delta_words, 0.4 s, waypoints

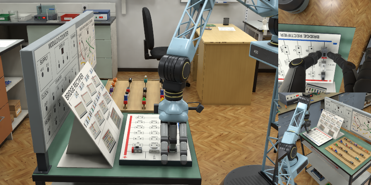R 112 570 995, 0 100 1, -5 1 -100, 16, tips 0 -21 176, 30 124 157, 0 18 178, -30 124 157. Camera 630, 0 35 94, 100 1 0

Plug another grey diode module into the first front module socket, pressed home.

R right 0 close 16t500526488i500493506m500460478r500493505
